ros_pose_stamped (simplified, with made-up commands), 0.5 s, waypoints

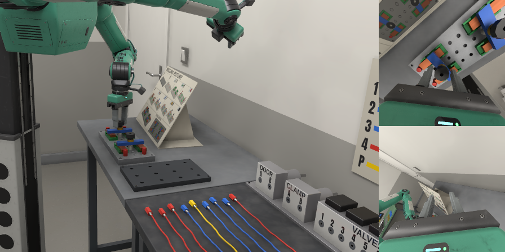R 630 41 449, -3 88 -48, 83 -25 -51, 40. L 225 193 82, -1 0 -100, -28 -96 0, 46. Base. Camera 727 -1286 549, -14 95 -29, 98 16 6
right_pose: {position: {x: 0.6300, y: 0.0411, z: 0.4489}, orientation: {x: -0.757, y: -0.410, z: -0.225, w: 0.456}}
right_gripper: {position: 0.0397}
left_pose: {position: {x: 0.2255, y: 0.1934, z: 0.0819}, orientation: {x: 0.990, y: -0.143, z: -0.005, w: 0.001}}
left_gripper: {position: 0.0463}
base: {forward: 0.0000, left: 0.0000, turn_left: 0.000}

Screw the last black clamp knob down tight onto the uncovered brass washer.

right_pose: {position: {x: 0.6295, y: 0.0416, z: 0.4491}, orientation: {x: -0.756, y: -0.410, z: -0.225, w: 0.458}}
left_pose: {position: {x: 0.2254, y: 0.1933, z: 0.0817}, orientation: {x: 0.995, y: 0.100, z: -0.005, w: 0.000}}
left_gripper: {position: 0.0286}
base: {forward: 0.0001, left: 0.0003, turn_left: 0.000}
